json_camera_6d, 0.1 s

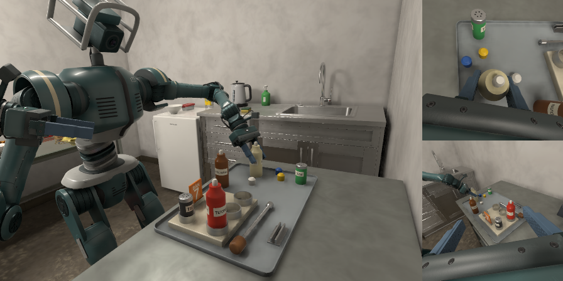R -255 -23 500, 89 13 43, 41 16 -90, 110. L 171 64 890, 46 84 -29, -77 21 -60, 45. Base. Camera 390, -6 -96 -27
{"right": {"position": [-0.255, -0.023, 0.500], "rotation": [0.182, -0.980, -0.087, 0.411, 0.156, -0.898], "gripper": 0.110}, "left": {"position": [0.171, 0.064, 0.890], "rotation": [0.439, -0.499, -0.747, -0.773, 0.214, -0.597], "gripper": 0.045}, "base": [0.000, 0.000, 0.000]}

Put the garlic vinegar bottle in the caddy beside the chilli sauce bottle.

{"right": {"position": [-0.255, -0.023, 0.500], "rotation": [0.181, -0.980, -0.087, 0.411, 0.156, -0.898], "gripper": 0.110}, "left": {"position": [0.170, 0.060, 0.889], "rotation": [0.439, -0.499, -0.748, -0.774, 0.214, -0.597], "gripper": 0.044}, "base": [0.000, 0.000, 0.000]}
